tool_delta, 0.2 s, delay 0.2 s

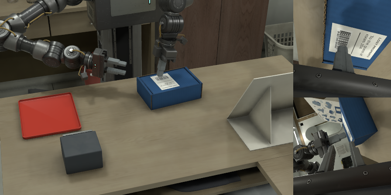R -98 935 1628, 97 13 -22, -10 99 11, 32. L 49 950 1616, -19 98 -9, 38 -1 -92, 0. Base. Camera 1045, 0 55 83, 100 0 0

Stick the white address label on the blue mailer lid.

R544473444499486498548 L504488516500500500501 B500500500
